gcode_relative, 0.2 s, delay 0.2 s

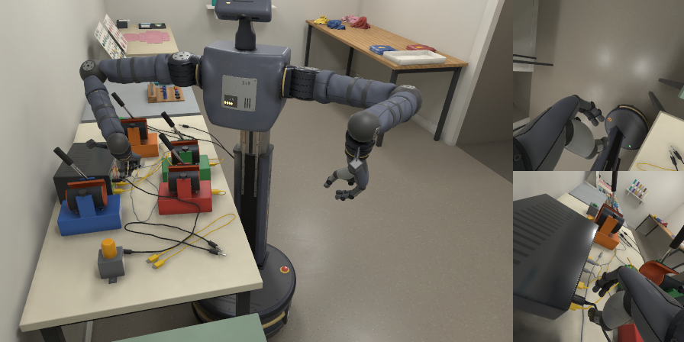R 241 -417 902, 3 -10 -99, -98 -22 -1, 28, tips 15 26 124, 24 69 125, 6 69 125, -10 40 66, -21 39 59. L 442 372 1132, -23 -63 -74, 14 -78 62, 28, tips 15 -25 125, 24 -68 126, 6 -68 126, -10 -40 66, -22 -39 59. Base. Camera 1341 370 1711, -83 -20 -52, -26 97 4

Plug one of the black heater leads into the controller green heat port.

T1 G91 G1 X-0.6 Y-16.3 Z24.9 A1.6 B-1.3 C13.7 S87.9
T1 M100 (thumb) 0.1 -16.6 -0.3
T1 M100 (index) 0.0 16.0 -0.3
T1 M100 (middle) 0.0 16.9 0.1
T2 G91 G1 X0.0 Y0.0 Z0.0 A0.0 B0.0 C0.0 S27.5
